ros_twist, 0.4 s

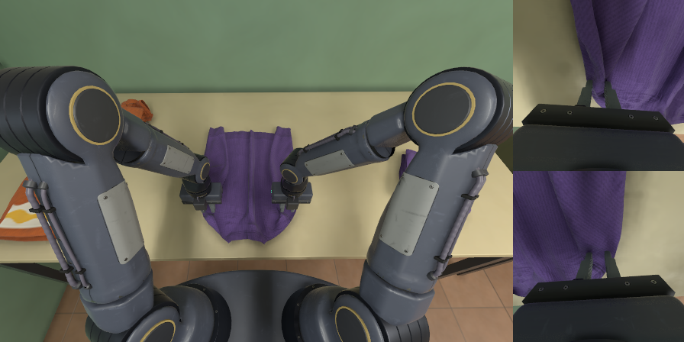R 372 -99 18, 0 1 -100, 0 -100 -1, 22. L 371 154 19, 0 0 -100, 0 -100 0, 22. Base. Head 0 54. Camera 45 0 680, 58 0 -81, 0 -100 0

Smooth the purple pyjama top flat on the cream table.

right_twist: {linear: {x: -0.001, y: -0.016, z: 0.000}, angular: {x: 0.00, y: 0.00, z: 0.00}}
right_gripper: {position: 0.022}
left_twist: {linear: {x: 0.000, y: 0.015, z: 0.001}, angular: {x: 0.00, y: 0.00, z: 0.00}}
left_gripper: {position: 0.022}
cmd_vel: {linear: {x: 0.000, y: 0.000}, angular: {z: 0.000}}
head: {pan: 0.00, tilt: 0.00}
